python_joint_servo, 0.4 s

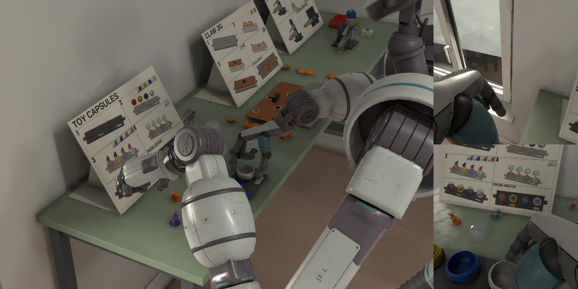R joints 25 62 -29 129 34 -46 68, 548 -206 35, 4 49 -87, 100 -7 1, 41, tips 22 16 153, 22 100 155, 9 55 88. L joints 40 37 -11 135 23 -97 79, 637 241 227, 30 -39 -87, -79 -62 0, 40, tips 22 -17 153, 22 -99 155, 8 -54 92. Torso joints 480. Camera -47 1286 1113, 36 -77 -53, -91 -42 -1
right.servo_j([0.432, 1.078, -0.499, 2.244, 0.599, -0.803, 1.182])
right.gripper.move(0.041)
right.move_thumb(0.022, 0.016, 0.153)
right.move_index(0.022, 0.100, 0.155)
right.move_middle(0.009, 0.055, 0.088)
left.servo_j([0.705, 0.654, -0.193, 2.359, 0.404, -1.697, 1.384])
left.gripper.move(0.040)
left.move_thumb(0.022, -0.017, 0.153)
left.move_index(0.022, -0.099, 0.155)
left.move_middle(0.008, -0.054, 0.092)
torso.move(0.480)

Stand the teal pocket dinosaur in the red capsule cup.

right.servo_j([0.438, 1.182, -0.436, 2.300, 0.700, -0.807, 1.201])
right.gripper.move(0.040)
right.move_index(0.022, 0.099, 0.155)
right.move_middle(0.009, 0.054, 0.092)
left.move_middle(0.009, -0.055, 0.092)
